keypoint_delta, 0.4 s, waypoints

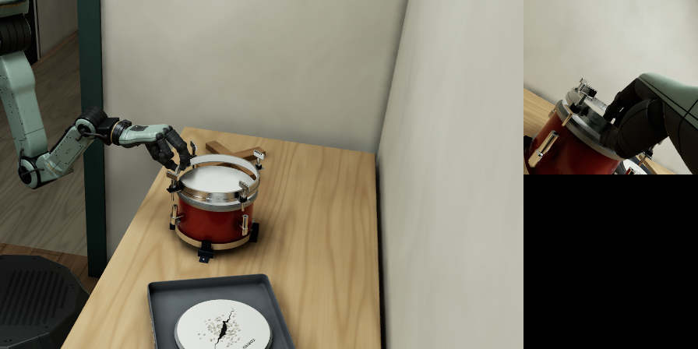R -137 869 1568, 68 69 -24, 66 -72 -23, 8, tips 19 43 147, 29 71 150, 5 69 149, -14 52 67. Base. Camera 1848, 5 49 87, 100 -9 0

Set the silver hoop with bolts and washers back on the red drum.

R499502495506496508496508513t501525490i499482493m501483490r500500500 B500500500
